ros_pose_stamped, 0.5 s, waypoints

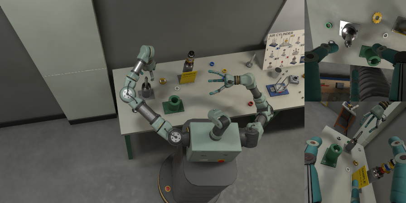R 443 -35 1121, 2 98 -19, 99 0 11, 142, tips 0 -82 147, 71 41 147, -71 41 147. L 506 371 1112, 2 -7 -100, 79 -61 5, 79, tips 0 48 146, 41 -24 147, -41 -24 147. Base. Camera -536 380 2692, 47 -2 -88, 0 -100 2
right_pose: {position: {x: 0.4431, y: -0.0345, z: 1.1209}, orientation: {x: -0.520, y: -0.570, z: -0.479, w: 0.418}}
right_gripper: {position: 0.1421}
right_thumb: {thumb_x: 0.0000, thumb_y: -0.0818, thumb_z: 0.1467}
right_index: {index_x: 0.0707, index_y: 0.0408, index_z: 0.1467}
right_middle: {middle_x: -0.0707, middle_y: 0.0408, middle_z: 0.1467}
left_pose: {position: {x: 0.5063, y: 0.3707, z: 1.1118}, orientation: {x: 0.897, y: 0.440, z: -0.007, w: 0.033}}
left_gripper: {position: 0.0794}
left_thumb: {thumb_x: 0.0000, thumb_y: 0.0481, thumb_z: 0.1461}
left_index: {index_x: 0.0413, index_y: -0.0242, index_z: 0.1468}
left_middle: {middle_x: -0.0409, middle_y: -0.0236, middle_z: 0.1469}
base: {forward: 0.0000, left: 0.0000, turn_left: 0.000}

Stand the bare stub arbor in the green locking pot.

right_pose: {position: {x: 0.4430, y: -0.0344, z: 1.1209}, orientation: {x: -0.520, y: -0.570, z: -0.479, w: 0.418}}
left_pose: {position: {x: 0.5087, y: 0.3964, z: 1.0398}, orientation: {x: 0.896, y: 0.444, z: 0.001, w: 0.003}}
left_gripper: {position: 0.0795}
left_thumb: {thumb_x: 0.0000, thumb_y: 0.0479, thumb_z: 0.1461}
left_index: {index_x: 0.0421, index_y: -0.0237, index_z: 0.1469}
left_middle: {middle_x: -0.0411, middle_y: -0.0237, middle_z: 0.1469}
